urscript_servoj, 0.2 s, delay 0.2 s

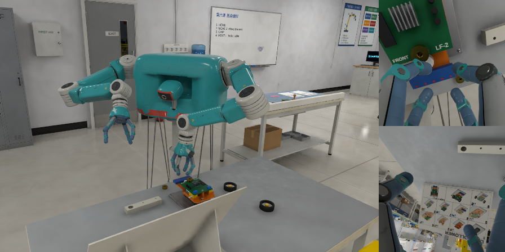R joints 57 42 -60 129 39 -84 -6, 429 -82 1118, 55 28 -79, -17 96 23, 96, tips 0 -55 123, 96 0 109, 0 55 123, -93 0 112. L joints 72 41 -102 126 54 -67 -76, 290 127 960, 10 -7 -99, 99 -10 10, 39, tips 0 26 124, 26 0 123, 0 -26 123, -26 0 123. Torso joints 623. Base. Camera 1285 545 1498, -89 -35 -30, -37 93 2
servoj([0.9889, 0.7305, -1.0513, 2.2450, 0.6761, -1.4652, -0.1028]) # right
rq_move(61) # right
set_thumb([0.000, -0.055, 0.123]) # right
set_index([0.096, 0.000, 0.109]) # right
set_middle([0.000, 0.055, 0.123]) # right
set_ring([-0.093, 0.000, 0.112]) # right
servoj([1.2641, 0.7090, -1.7778, 2.2070, 0.9375, -1.1607, -1.3286]) # left
rq_move(176) # left
set_thumb([0.000, 0.026, 0.124]) # left
set_index([0.026, 0.000, 0.123]) # left
set_middle([0.000, -0.026, 0.123]) # left
set_ring([-0.026, 0.000, 0.123]) # left
set_torso([0.623])
set_base([0.000, 0.000, 0.0000])

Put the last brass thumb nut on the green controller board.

rq_move(60) # right
set_ring([-0.097, 0.000, 0.108]) # right
servoj([1.0607, 0.6260, -1.6041, 2.1707, 0.8261, -1.3401, -0.6064]) # left
